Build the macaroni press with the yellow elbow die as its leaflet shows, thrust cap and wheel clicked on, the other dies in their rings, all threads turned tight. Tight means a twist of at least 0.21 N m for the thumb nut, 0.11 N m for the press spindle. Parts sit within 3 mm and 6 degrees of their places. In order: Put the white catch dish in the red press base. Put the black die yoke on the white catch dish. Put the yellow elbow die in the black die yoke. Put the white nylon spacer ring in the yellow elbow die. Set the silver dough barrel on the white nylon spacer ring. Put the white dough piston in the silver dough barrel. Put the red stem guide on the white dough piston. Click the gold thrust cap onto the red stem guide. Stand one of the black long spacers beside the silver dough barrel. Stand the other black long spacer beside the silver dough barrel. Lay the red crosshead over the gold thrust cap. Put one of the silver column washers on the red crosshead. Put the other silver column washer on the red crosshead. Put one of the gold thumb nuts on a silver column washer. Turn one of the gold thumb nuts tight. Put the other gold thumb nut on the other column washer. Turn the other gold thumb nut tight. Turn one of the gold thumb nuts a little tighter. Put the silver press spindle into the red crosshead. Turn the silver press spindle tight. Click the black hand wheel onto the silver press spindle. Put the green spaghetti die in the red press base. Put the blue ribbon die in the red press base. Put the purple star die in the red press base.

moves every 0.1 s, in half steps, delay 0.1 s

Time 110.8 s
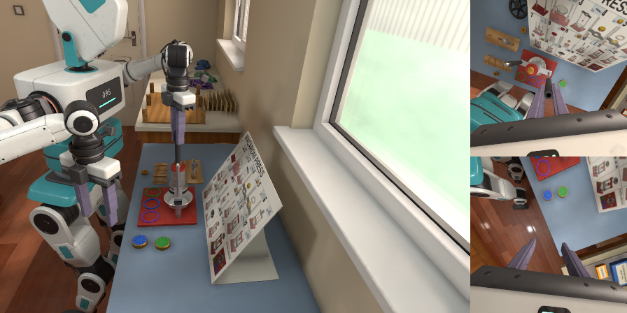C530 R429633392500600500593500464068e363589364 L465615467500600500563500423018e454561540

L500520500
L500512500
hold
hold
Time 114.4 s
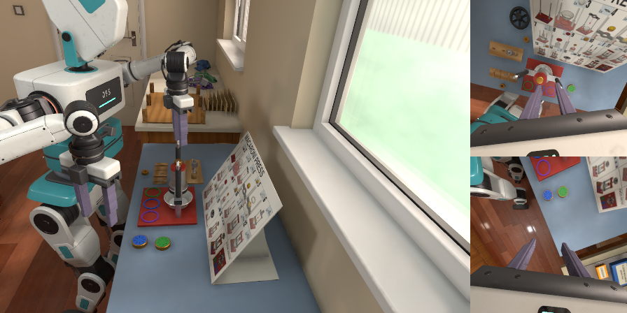C530 R429633392500600500593500464068e363589364 L466620485507600504546500411046e457562557

L513514633510558481500
L513516630509562477500
L518518626508564475500
L539530611505568475500
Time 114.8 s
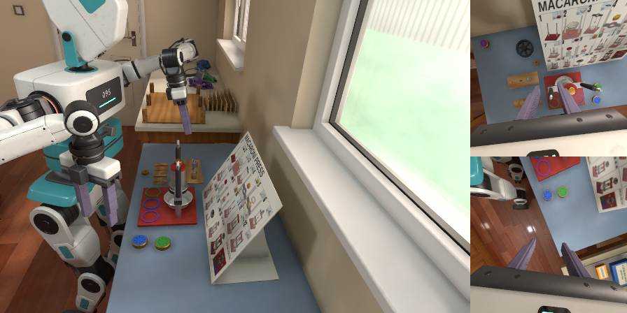C530 R429633392500600500593500464068e363589364 L469623513526596502502501400046e454566587

L563546593502570475500
L585558564498568476500e440570618
L599564537494568474500
L604566524489568475500
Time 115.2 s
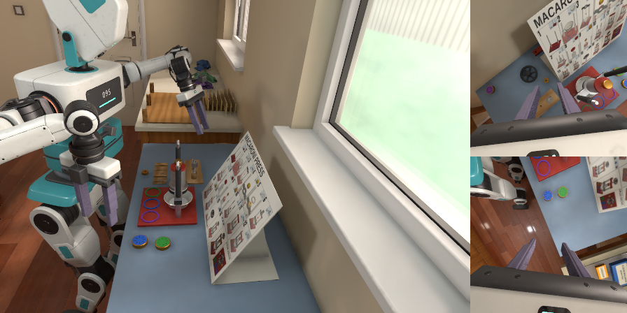C530 R429633392500600500593500464068e363589364 L487635528540590481452503412046e441581613

L603566523488566479500
L596562524487558482500
L589558522486550483500
L588556520486544486500
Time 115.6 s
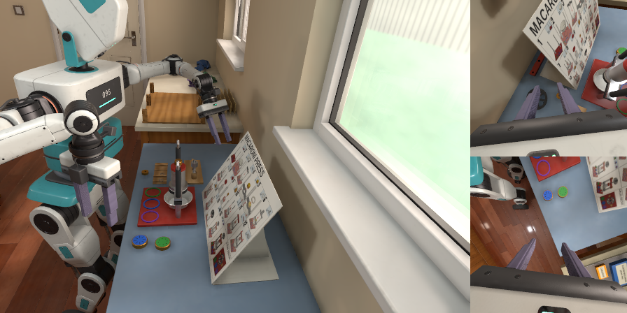C530 R429633392500600500593500464068e363589364 L507649533538581455419505441046e434592621

L591558520485540489500
L590564510487534490500
L586574487492520494500
L580582461497508497500
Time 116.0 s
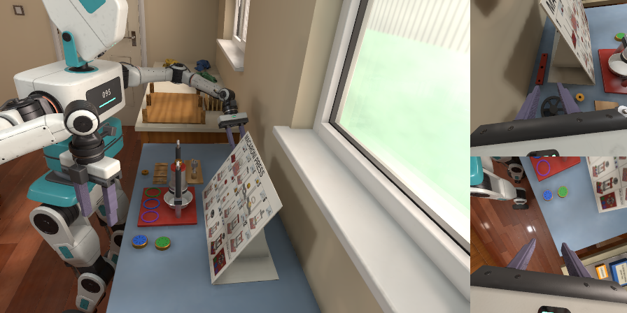C530 R429633392500600500593500464068e363589364 L527663536530575440408507462046e442602613

L567584433499502498500
L552576425
L535560433
L527542448
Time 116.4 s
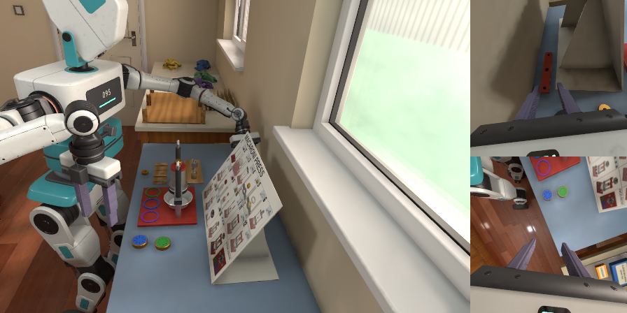C530 R429633392500600500593500464068e363589364 L538679523529574440407507464046e453611595

L520532459
L512522471
L506510485
hold
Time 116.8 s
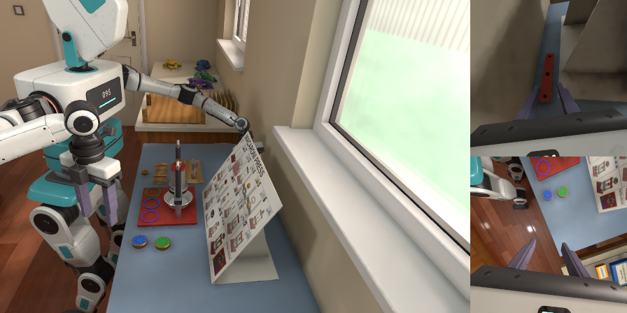C530 R429633392500600500593500464068e363589364 L541684517529574440407507463046e455614587

hold
L511512488
L523524478
L523536475
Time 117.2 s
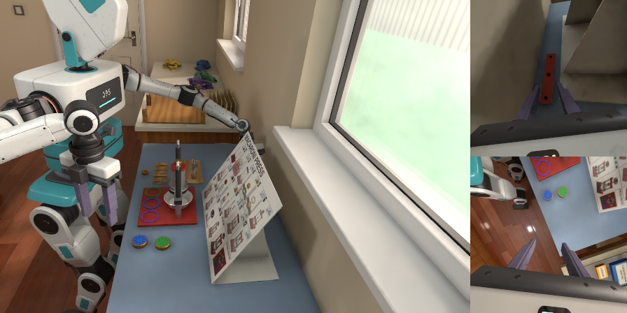C530 R429633392500600500593500464068e363589364 L544687514529574440407507463046e457616582

L520540480
L511536488
L505526496500500500460
L503512500500500500460
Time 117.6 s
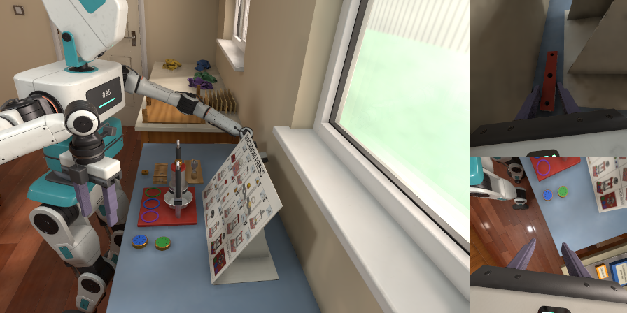C530 R429633392500600500593500464068e363589364 L547694512529574439407506464046e458620570

L500504500502500499460
hold
L500500500500500500460
L500502500498500501490
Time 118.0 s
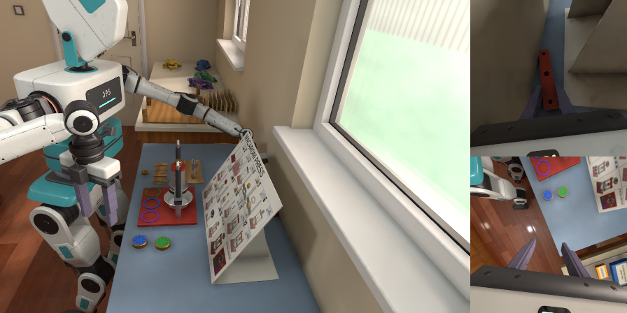C530 R429633392500600500593500464068e363589364 L547694512529574440407507463034e458620570

L499502498500500500490
L499502498500500500490
hold
hold
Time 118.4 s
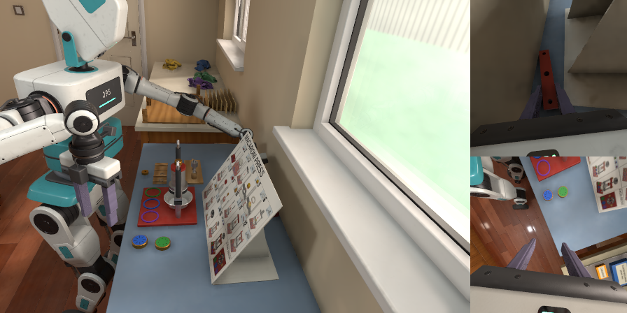C530 R429633392500600500593500464068e363589364 L547694512529574440407507463034e458620570

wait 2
L498482504
L493458511
L487432534
L474424559
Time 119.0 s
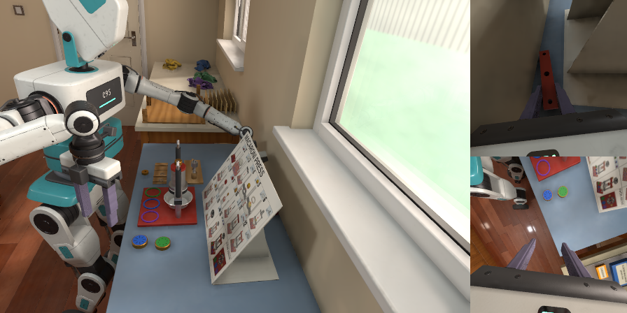C530 R430633392500600500593500464068e363589364 L545689513529575440407507463034e457616581

L463434581
L458450593
L456460600
L457462601
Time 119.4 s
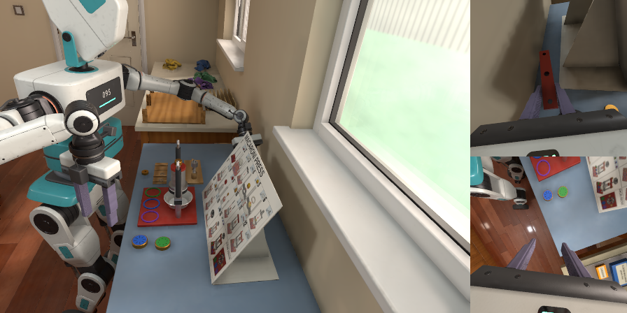C530 R429633392500600500593500464068e363589364 L537677532529575440407507463034e448610603

L457464601499502498500
L455462598
L447452586498504501500
L437440568498508501500
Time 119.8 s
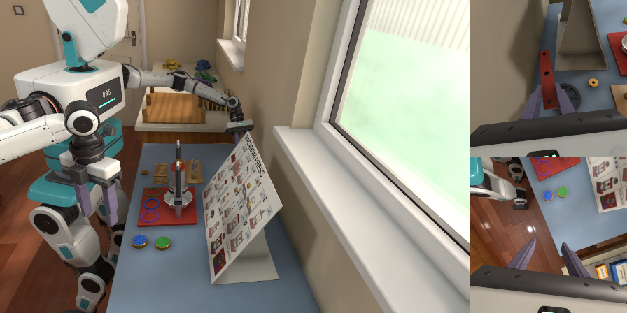C530 R429633392500600500593500464068e363589364 L527669553529575440407507464034e435605619

L429426537498508501500
L421418509498508501500
L418416493496510501500
L419414487496510501500
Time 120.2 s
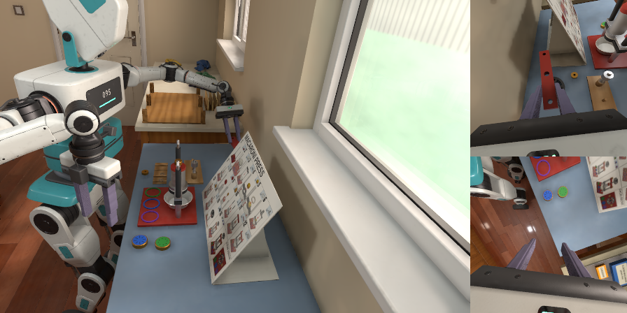C530 R429633392500600500593500464068e363589364 L511653560525575438405506470034e422598628

L419416485497510503500
L421414481497510503500
L420416476497510503500
L420422468498510501500
